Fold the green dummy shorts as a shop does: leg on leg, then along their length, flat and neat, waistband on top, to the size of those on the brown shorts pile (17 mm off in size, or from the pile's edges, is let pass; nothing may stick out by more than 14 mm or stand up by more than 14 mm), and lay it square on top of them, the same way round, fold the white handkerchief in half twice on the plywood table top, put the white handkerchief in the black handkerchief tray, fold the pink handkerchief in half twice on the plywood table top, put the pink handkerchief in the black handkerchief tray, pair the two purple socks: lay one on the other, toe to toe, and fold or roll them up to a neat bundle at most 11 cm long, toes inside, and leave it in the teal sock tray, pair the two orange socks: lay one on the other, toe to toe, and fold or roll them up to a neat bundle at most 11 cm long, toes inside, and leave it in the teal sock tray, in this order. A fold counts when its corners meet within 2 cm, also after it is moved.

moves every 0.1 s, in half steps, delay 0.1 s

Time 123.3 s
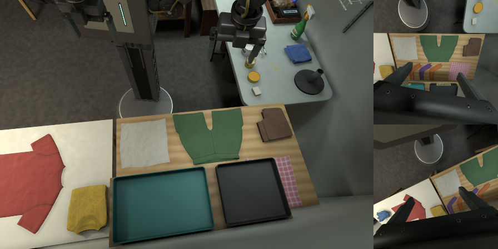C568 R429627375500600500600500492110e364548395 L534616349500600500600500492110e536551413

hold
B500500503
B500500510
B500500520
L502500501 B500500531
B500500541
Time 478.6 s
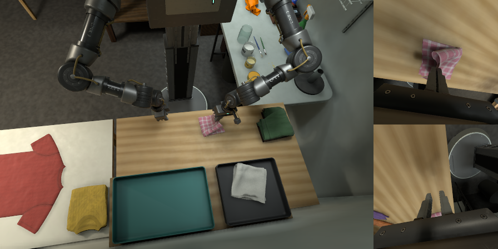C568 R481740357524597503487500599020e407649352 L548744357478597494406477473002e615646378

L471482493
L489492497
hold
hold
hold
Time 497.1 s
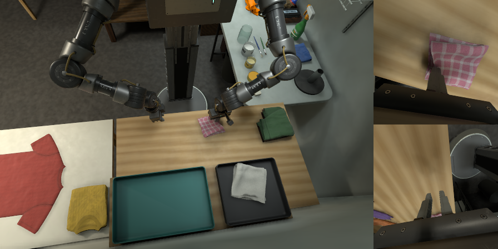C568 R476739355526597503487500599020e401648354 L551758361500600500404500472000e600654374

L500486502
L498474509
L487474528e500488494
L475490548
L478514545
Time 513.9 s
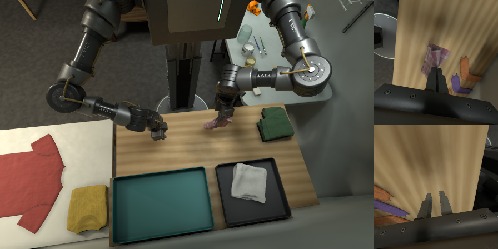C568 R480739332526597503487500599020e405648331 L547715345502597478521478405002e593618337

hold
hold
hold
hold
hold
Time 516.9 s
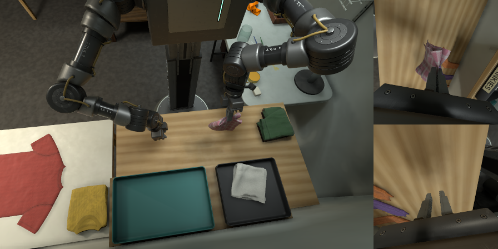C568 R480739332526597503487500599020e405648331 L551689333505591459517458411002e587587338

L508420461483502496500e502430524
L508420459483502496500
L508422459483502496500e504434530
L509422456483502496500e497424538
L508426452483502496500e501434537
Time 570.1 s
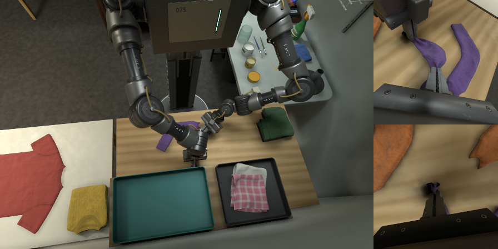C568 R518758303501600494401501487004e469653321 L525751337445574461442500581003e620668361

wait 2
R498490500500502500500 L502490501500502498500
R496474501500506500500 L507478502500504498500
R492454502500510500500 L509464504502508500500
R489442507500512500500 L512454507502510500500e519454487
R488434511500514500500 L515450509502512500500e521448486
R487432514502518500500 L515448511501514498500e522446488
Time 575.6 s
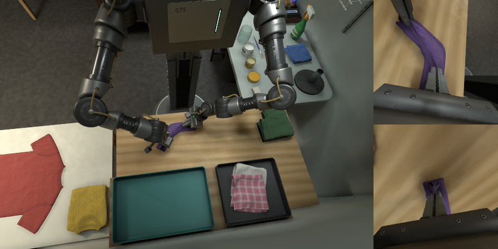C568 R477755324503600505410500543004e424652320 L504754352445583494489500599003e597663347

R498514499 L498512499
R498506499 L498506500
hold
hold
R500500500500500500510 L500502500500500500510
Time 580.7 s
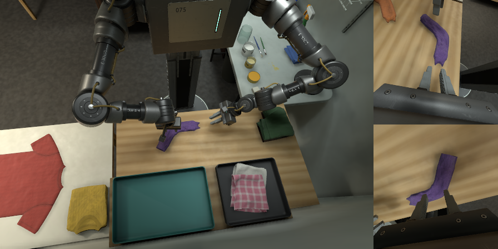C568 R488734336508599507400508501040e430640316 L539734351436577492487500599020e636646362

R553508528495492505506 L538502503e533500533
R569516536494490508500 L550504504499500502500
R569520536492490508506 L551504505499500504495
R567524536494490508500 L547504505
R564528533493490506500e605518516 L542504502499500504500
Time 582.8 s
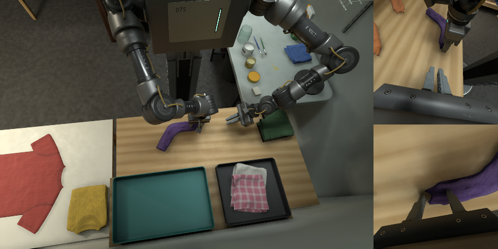C568 R522758354496600500401496487052e479659327 L561737351431572491487500599009e651647381

hold
hold
hold
R498502499500500500494
R494502500500500500488
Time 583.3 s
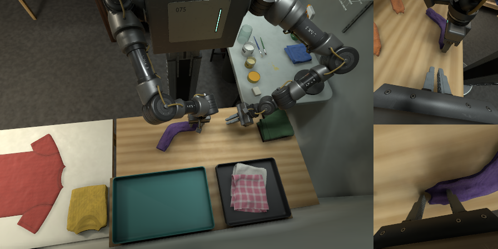C568 R522758354496600500401496487052e479659327 L560737351431572491487500599009e651647381

R491502498
R491502498500500500494
R491504498
R494504500500500502496
R494502500
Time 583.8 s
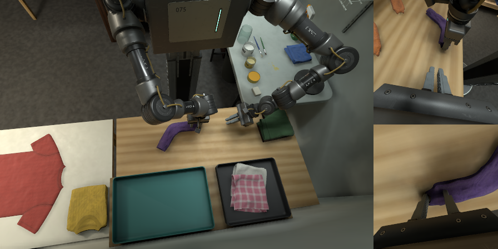C568 R521758353495600500401495487033e478659327 L560737351431572491487500599009e651647381

R494502500500500500496
R491502498500500500500
R494504500499500502496
R494504500
R494504500500500502496
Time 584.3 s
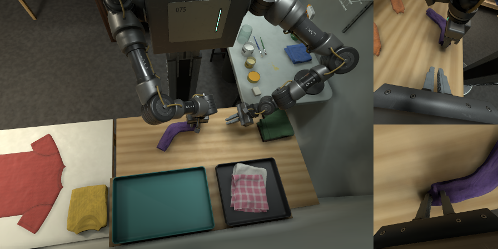C568 R520758353493600499401493487024e478659327 L560737351431572491487500599009e651647381

R492502500
R494504500500500500496
R494504500
R494504500500500498496
R491504498
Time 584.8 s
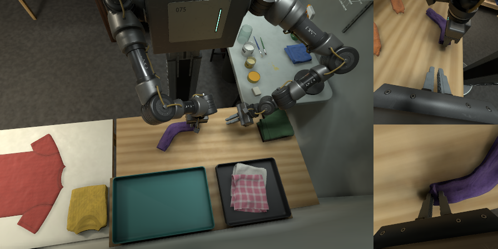C568 R518758353493600499401492486013e478659327 L560737351431572491487500599009e651647381

R494504500502500500494
R491504498502500500494
R491504498
hold
hold
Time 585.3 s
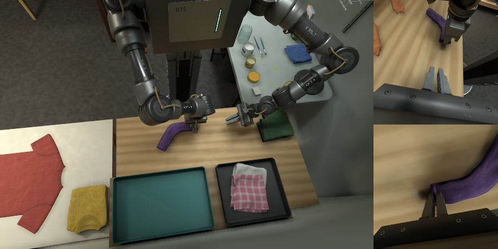C568 R517758353494600500401494486006e476659326 L560737351431572491487500599009e651647381

R496504501500500502490
hold
hold
R498490500500500492500
R498478500502500483500
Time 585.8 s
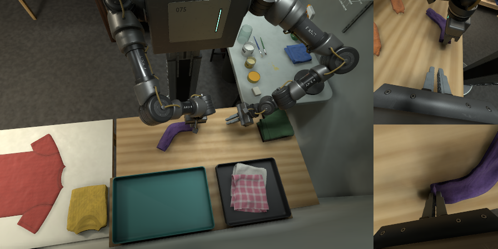C568 R517758353493600500401493486005e477659326 L560737351431572491487500599009e651647381

R496470499503502479500
R491472498505502478500
R487476497505500478500
R485480498504498476500
R481480499503500472500
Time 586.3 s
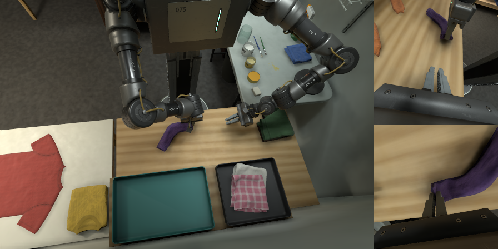C568 R515752353511599502401511487005e463657321 L560737351431572491487500599009e651647381

R479480499504500468500
R475484498506500466500
R472488497507500463500
R472494495505500464500
R472498495505500464500
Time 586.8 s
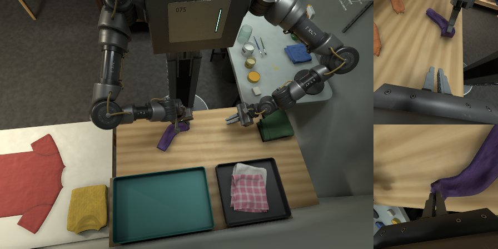C568 R509748352538592506408538488005e433659321 L560737351431572491487500599009e651647381

R472502497505500464500e378522548
R470504497506500466500e394520552
R472508497504500468500e410518552
R476510496503500470500
R481514497504500474500 L500500500
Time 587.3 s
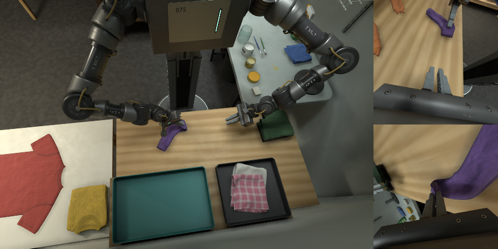C568 R502749351563577509423563490005e405665333 L560737351431572491487500599009e651647381

R483518496504500476500
R485522498503500479500
R487522499502500483500
R494516500501500489500
hold
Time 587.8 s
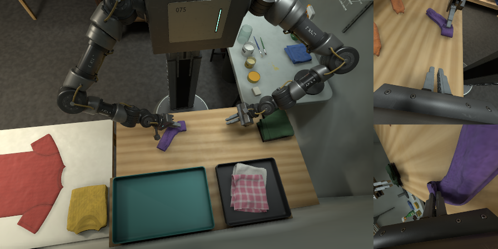C568 R498753351575565511436576491005e396669342 L560737351431572491487500599009e651647381

hold
hold
hold
hold
R498500500 L465504501500500500506
L430508500500500500511
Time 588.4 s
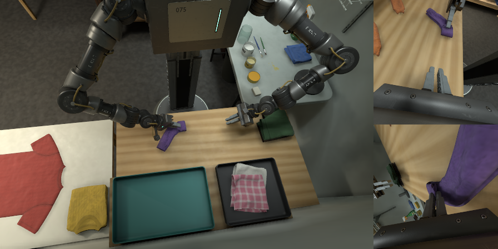C568 R498754350576564511436577491005e396670343 L560737351431572491487500599009e651647381

R496500501 L409510501
L409510501500500500505
R496500501 L411512500
R498500500 L414514502500500500503e440534451
R498500500 L414516502
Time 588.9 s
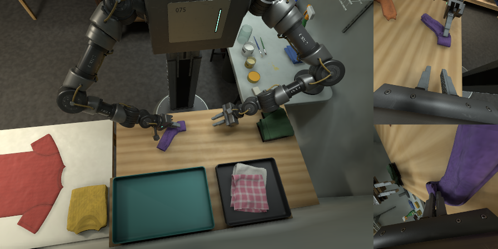C568 R498754350576564511436577491005e395670343 L541739351431572491487500599025e640655371

R498500499 L412516502500500500503
R496500499 L412516502
R496502499 L412518504500500500503
L420522502
L428530502
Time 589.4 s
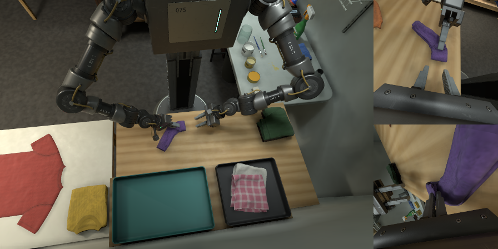C568 R497754350576564511436577491005e395670343 L518744352431572492487499599034e623665361

L442542498
L452552498e445538496
L468546498
L485530498
L496518499
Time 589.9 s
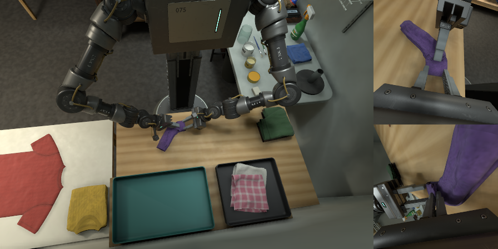C568 R497754350576564511436577491005e395670343 L504754352431572492487499599034e608674358

L500510500
L500506500
L500506500500500498500
hold
hold
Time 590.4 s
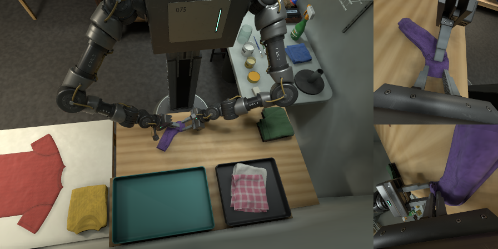C568 R497754350576564511436577491005e395670343 L503756351431572491487500599034e607676359

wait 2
R500498500500500500510
R502496500500500500509
R502496500
R504496499500500500507
R502496500
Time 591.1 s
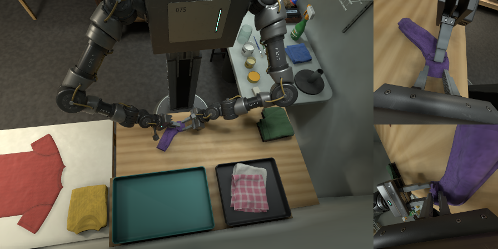C568 R497754351576564511436577491014e395670343 L503756351431572491487500599034e607676359

hold
R496496499
R489494497
R481490497
R474486494
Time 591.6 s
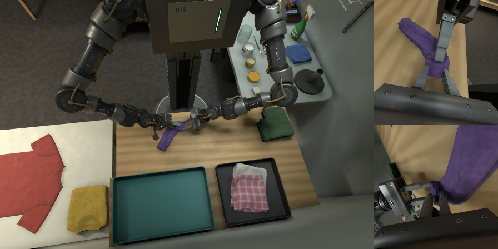C568 R496753350576564511436576491015e394669343 L503756351431572491487500599034e607676359

R469482493498498500500
R468478490497496503505
R471476483492488510500
R475476474488480518509
R477478469485476522500
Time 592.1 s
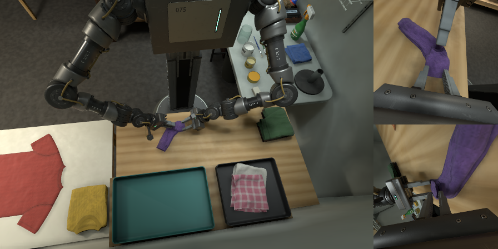C568 R489748348574567511434574487015e388663344 L503756351431572491487500599034e607676359

R477478467486474524504
R477476467486474524500e525442454
R477478467486476524504
R479484468486474524500
R484492469485470522503
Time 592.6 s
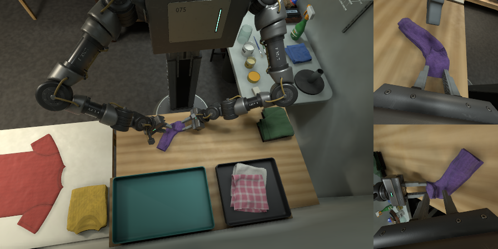C568 R483742340556582516426557464032e393649333 L503756351431572491487500599034e607675359

R488498468485468522500
R490504470487466522503
R492506467487466522500
R490506470485466522504
R492504469485466522500
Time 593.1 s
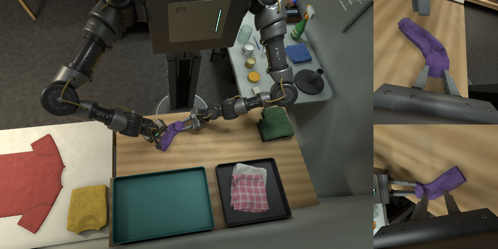C568 R480742332534592517431537438038e405642324 L503756351431572491487500599034e607676359

R492504469485468520503
R490506470485468520500
R491506471487468520500
R495504479491478515500e547480484
Re525488492
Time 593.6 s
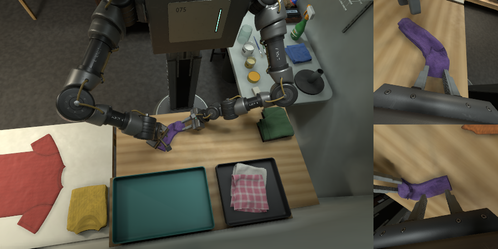C568 R477743325513599512447517417045e420637317 L503756351431572491487500599034e607676359

hold
hold
hold
hold
L502498500
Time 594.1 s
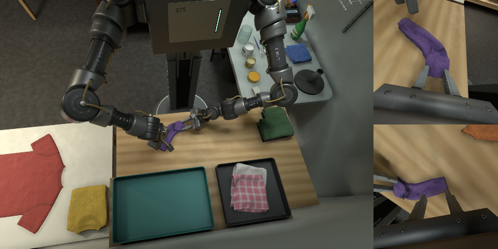C568 R477743324509599511450514414045e423635316 L503756351431572491487500599034e607676359

L502490500
L500484500
L500480502
L504480501
L506484500
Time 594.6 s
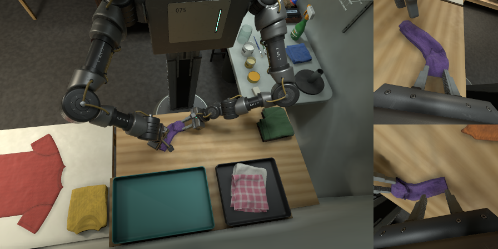C568 R477743324509599511450514414045e423635316 L503753351431572491487500599034e608674358

L504490501
hold
hold
hold
R507494513499514502500 L525488502
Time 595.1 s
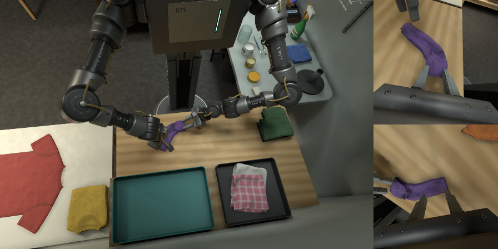C568 R477743324509599511450514414045e423635316 L504751352431572491487500599034e609673357

R515488525498526507500 L550478502500500500497
R521488534496532509500 L566472501
R526490537497534511500 L565474504
R528494536496534509500 L563476504
R530496536496534509500 L559480503
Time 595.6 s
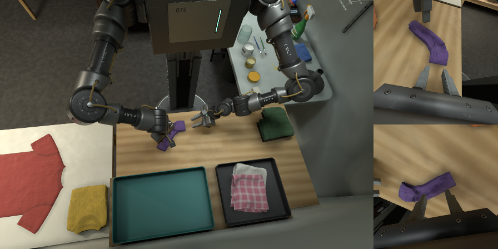C568 R482741330505600507431508428045e428636315 L517745352431572491487500599031e620667360

R528500538496532509500 L556484502e548470519
R533500539496534509500 L556486502e544470520
R540504543496534509500 L559488503e545472523
R549508547496536507500 L562490501e547474529
R554516550496536507500 L563494502e545474530
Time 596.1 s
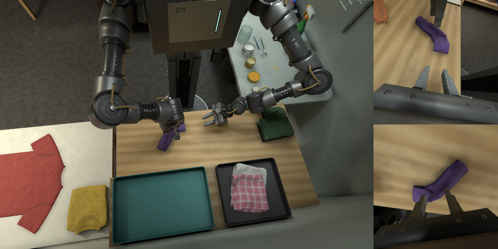C568 R490741340499600503413500451045e443639314 L532742352431572491487500599031e632660365

R554522550496536507500 L558494502
R548526543493536506500 L546496501
R538530536493536506500 L531496500
R524534523495526505500 L515498502
R514540513499514502500
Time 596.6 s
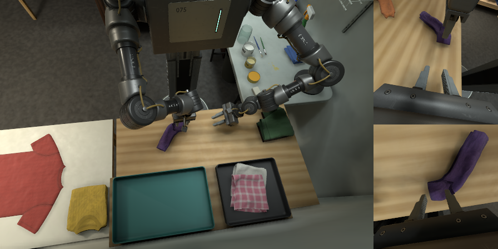C568 R503747351493600499402493480045e463648318 L544740352431572491487500599031e641655372

R506542507499508502500
R503538503499506502500
R502530501
R502524501500502500500
R500516500
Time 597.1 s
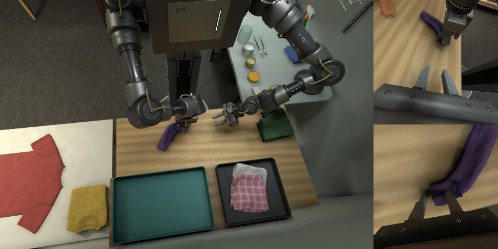C568 R504756352491600499401491486046e468656322 L544740353431572491487500599031e642654372

R498512500
hold
hold
hold
hold
hold
